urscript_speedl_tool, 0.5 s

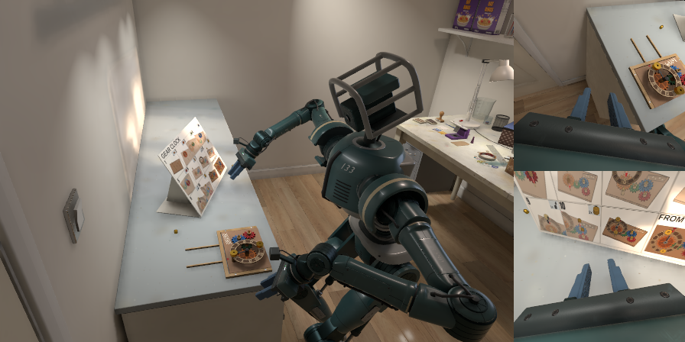R -96 763 1332, -63 75 -21, -32 1 95, 31. L 32 722 644, -64 74 21, 31 0 95, 32. Base. Camera 836, 1 49 87, 100 -2 0

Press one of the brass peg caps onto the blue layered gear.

speedl(in_tool([-0.085, 0.213, -0.060, -0.16, -0.02, 0.19]), a=5) # right
rq_move(183) # right
speedl(in_tool([0.000, 0.000, 0.000, 0.00, 0.00, 0.00]), a=5) # left
rq_move(181) # left
set_base([0.000, 0.000, 0.000])
